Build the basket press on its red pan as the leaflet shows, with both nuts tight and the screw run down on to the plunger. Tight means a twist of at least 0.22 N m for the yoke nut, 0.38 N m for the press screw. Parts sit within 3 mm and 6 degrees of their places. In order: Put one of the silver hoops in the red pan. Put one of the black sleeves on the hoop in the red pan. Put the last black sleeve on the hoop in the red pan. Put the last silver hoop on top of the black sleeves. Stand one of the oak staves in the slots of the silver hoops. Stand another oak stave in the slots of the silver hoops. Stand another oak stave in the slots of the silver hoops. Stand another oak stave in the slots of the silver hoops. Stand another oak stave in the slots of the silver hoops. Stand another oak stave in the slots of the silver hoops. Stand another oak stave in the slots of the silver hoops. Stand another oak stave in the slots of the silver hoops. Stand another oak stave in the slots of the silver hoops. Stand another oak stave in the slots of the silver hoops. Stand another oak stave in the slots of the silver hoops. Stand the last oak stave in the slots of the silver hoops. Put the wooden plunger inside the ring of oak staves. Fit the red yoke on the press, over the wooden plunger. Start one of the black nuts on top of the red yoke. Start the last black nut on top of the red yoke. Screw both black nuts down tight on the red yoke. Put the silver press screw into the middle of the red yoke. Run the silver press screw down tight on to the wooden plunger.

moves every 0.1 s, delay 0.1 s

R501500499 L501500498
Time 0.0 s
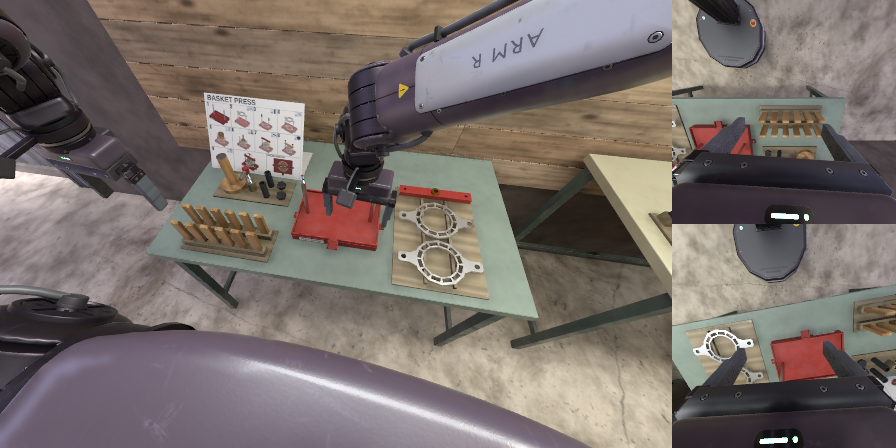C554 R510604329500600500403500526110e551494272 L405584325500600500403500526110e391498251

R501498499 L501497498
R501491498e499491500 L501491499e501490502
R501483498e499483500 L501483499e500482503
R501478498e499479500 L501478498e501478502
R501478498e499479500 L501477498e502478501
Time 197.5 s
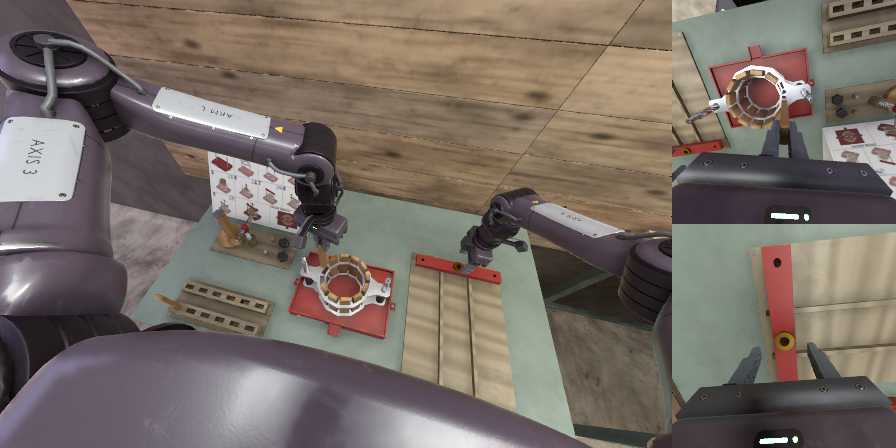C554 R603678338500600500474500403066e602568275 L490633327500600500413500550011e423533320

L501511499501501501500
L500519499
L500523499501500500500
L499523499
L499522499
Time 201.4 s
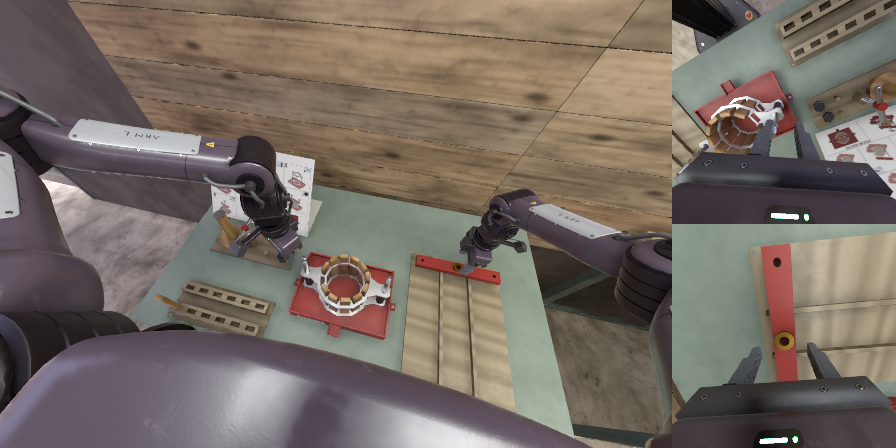C554 R603678339500600500474500403066e602568275 L464636322500600501432499574030e397539307

L449512489500516500500e461517455
L449513488500517501500e466524453
L448513489500517501500
L448512490500517501500
L449512490500517500500
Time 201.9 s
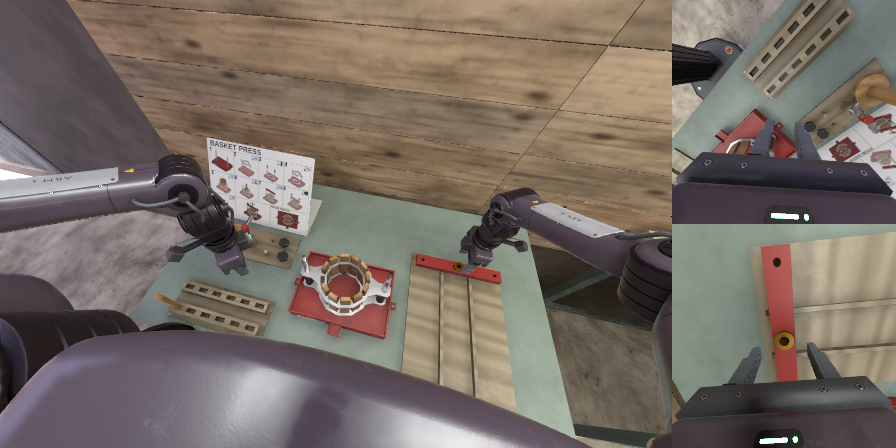C554 R603678339500600500474500403066e602568275 L435642317501600501459500591030e376549280

L449512489500517500500e489506455
L449512489500516501500
L448511489500516501500
L449511491500517501500
L449512490500517501500
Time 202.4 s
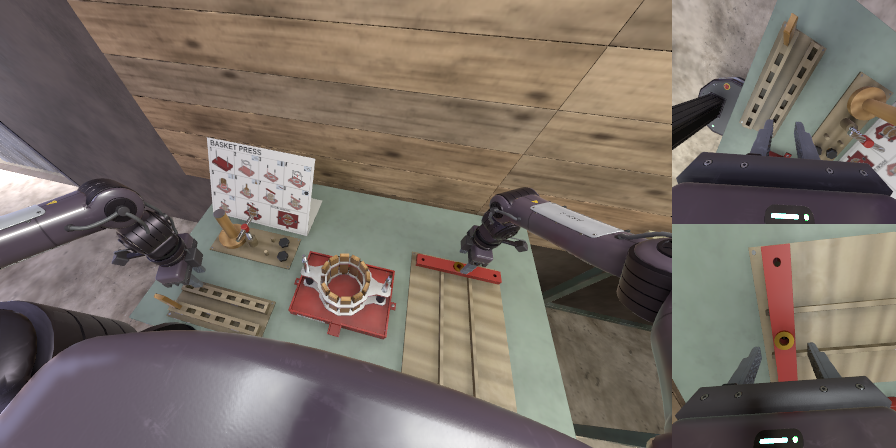C554 R603678339500600500474500403066e602568276 L407648312501600500488500599030e370553253

L451511490500517500500e501499479
L453511490501516500500e502501483
L458512492501514501500
L467513493500511501500
L478512495500508500500
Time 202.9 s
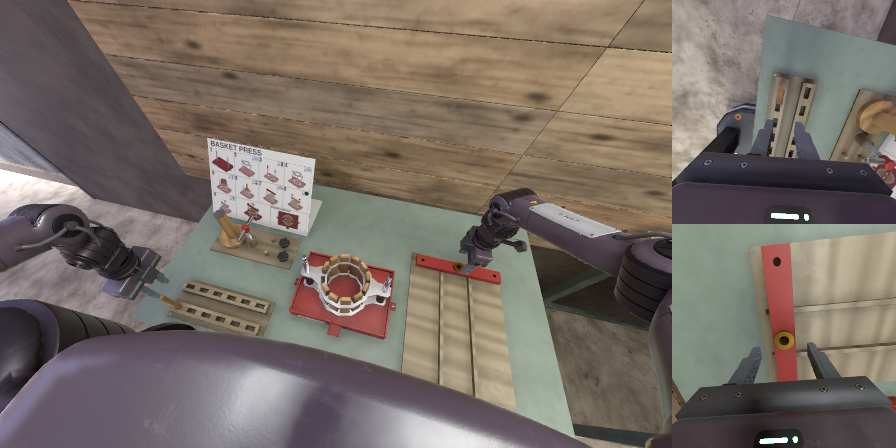C554 R603678339500600500474500403066e602568276 L380655308500600500518500598030e371552242

L490510497500504500500
L497507498
hold
hold
hold
